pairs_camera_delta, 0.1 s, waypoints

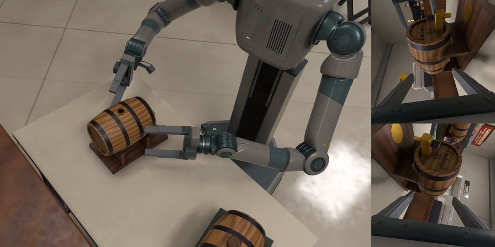R -257 -84 1263, -24 81 -53, 21 -49 -85, 118. L -124 60 1184, -100 -5 -5, -7 63 77, 117. Base. Camera 1101, 8 -62 -78

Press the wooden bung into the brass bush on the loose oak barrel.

R: position x=+1 y=+0 z=+0 rotation rx=-0.4 ry=-0.4 rz=-0.4 | L: position x=+0 y=+1 z=+0 rotation rx=-0.1 ry=+0.0 rz=+0.2 | base forward=+0 left=+0 turn_left=+0.0
